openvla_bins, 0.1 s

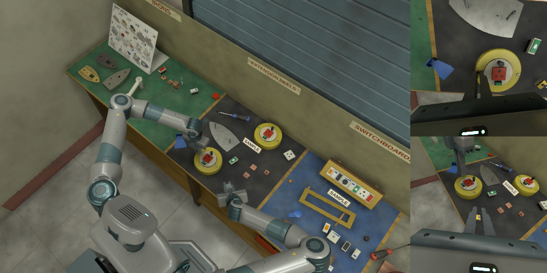R 106 230 1606, -8 -27 96, 98 -17 4, 12. L -36 77 1775, 6 47 88, 87 41 -28, 8. Camera 1657, -6 -48 -88

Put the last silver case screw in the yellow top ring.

128 128 128 128 128 128 25 128 129 130 128 128 128 0
